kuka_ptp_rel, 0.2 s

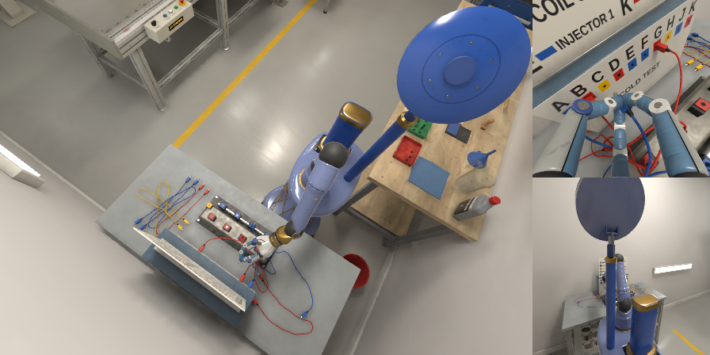R joints 0 15 6 126 -116 35 -85, 600 -78 228, 75 -44 -50, -66 -42 -62, 4, tips 0 -6 143, 9 4 145, -14 5 144. Torso joints 558. Base. Camera 661 -23 1315, -35 -15 -92, -54 84 7

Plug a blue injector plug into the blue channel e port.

PTP_REL {A1 4.28, A2 3.21, A3 -2.11, A4 0.91, A5 -13.88, A6 1.41, A7 6.16}
GRIP(17.3)
SET_thumb({thumb_x 0.0, thumb_y -1.0, thumb_z 0.2})
SET_index({index_x -1.1, index_y 0.1, index_z -1.0})
SET_middle({middle_x 1.0, middle_y 0.0, middle_z -1.0})
